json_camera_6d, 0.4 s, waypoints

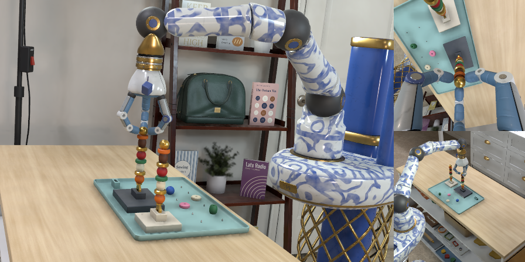R -124 5 1195, -10 98 18, -90 -17 40, 24, tips 0 -20 132, 18 10 133, -17 10 132. Camera 406, 9 -98 -18
{"arm": {"position": [-0.124, 0.005, 1.195], "rotation": [-0.424, 0.125, -0.897, -0.900, -0.168, 0.402], "gripper": 0.024, "thumb": [0.000, -0.020, 0.132], "index": [0.018, 0.010, 0.133], "middle": [-0.017, 0.010, 0.132]}}

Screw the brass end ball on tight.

{"arm": {"position": [-0.125, 0.005, 1.195], "rotation": [0.422, 0.212, -0.882, -0.901, -0.010, -0.433], "gripper": 0.023, "thumb": [0.000, -0.020, 0.132], "index": [0.017, 0.010, 0.133], "middle": [-0.017, 0.010, 0.133]}}
